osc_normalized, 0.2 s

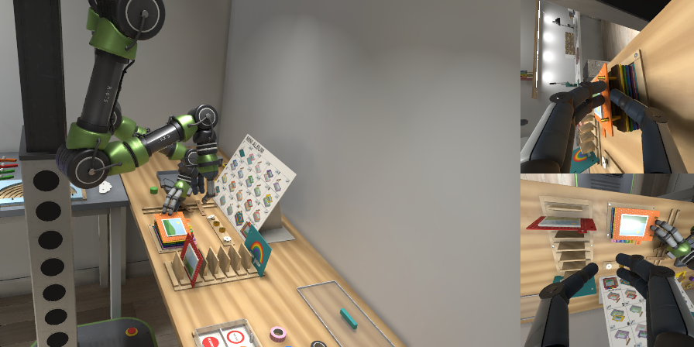R 301 -174 1036, 1 25 -97, -15 96 24, 25, tips 0 -22 146, 12 20 147, -12 21 147. L 258 47 855, -56 -73 -38, 17 35 -92, 4, tips 0 11 144, 12 -10 146, -12 -10 146. Base. Camera -90 -1306 1629, 42 82 -39, 91 -40 12

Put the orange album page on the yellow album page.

[0.000, 0.000, 0.000, 0.000, 0.000, 0.000, 0.60, 0.000, 0.000, 0.000, 0.000, 0.000, 0.000, 0.000, 0.000, 0.000, 0.026, 0.060, 0.015, 0.033, -0.029, 0.000, 0.91, 0.000, 0.000, 0.000, 0.000, 0.000, 0.000, 0.000, 0.000, 0.000, 0.000, 0.000, 0.000]
